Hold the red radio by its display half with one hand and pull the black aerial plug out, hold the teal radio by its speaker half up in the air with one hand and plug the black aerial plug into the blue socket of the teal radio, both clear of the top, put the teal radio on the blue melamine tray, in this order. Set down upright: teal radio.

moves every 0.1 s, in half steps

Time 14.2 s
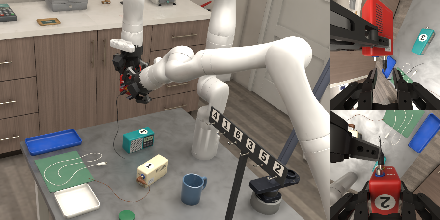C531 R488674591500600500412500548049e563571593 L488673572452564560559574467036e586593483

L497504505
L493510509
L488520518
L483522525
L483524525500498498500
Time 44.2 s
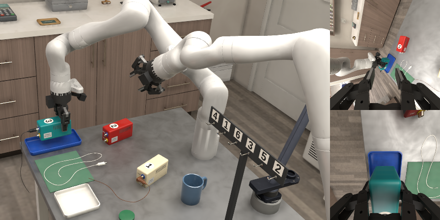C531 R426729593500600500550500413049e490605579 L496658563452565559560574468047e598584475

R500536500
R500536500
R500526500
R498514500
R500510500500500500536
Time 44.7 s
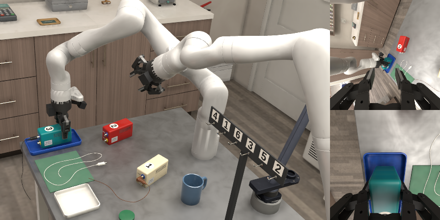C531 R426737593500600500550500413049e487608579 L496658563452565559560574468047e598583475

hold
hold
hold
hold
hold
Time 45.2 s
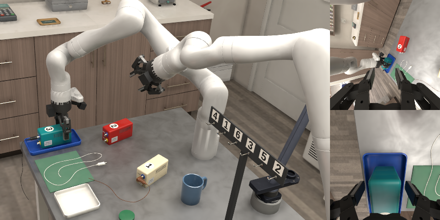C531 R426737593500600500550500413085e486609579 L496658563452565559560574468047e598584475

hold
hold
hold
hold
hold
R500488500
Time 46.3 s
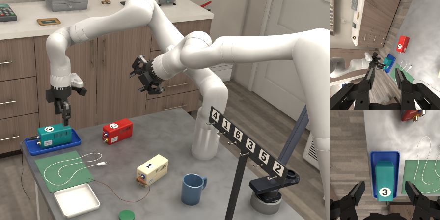C531 R426719593500600500550500413085e493602580 L496658563452565559560574468047e598584475

R500402500
R498406500
R500430500
R500458502
R500484500
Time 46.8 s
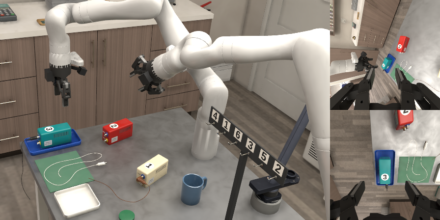C531 R426700593500600500550500413085e500595581 L496658563452565559560574468047e598584475

R500494500
hold
hold
hold
hold
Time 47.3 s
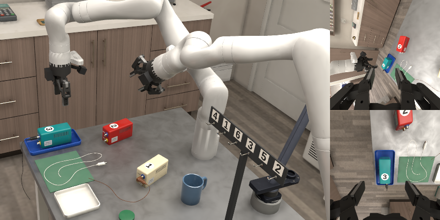C531 R426700593500600500550500413085e500595581 L496658563452565559560574468047e598584475

hold
hold
hold
hold
hold
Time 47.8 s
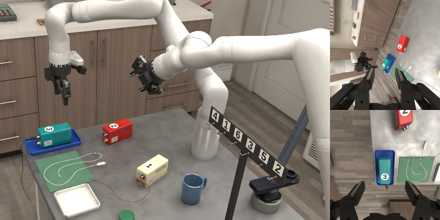C531 R426700593500600500550500413085e500595581 L496658563452565559559574468047e598584475

done
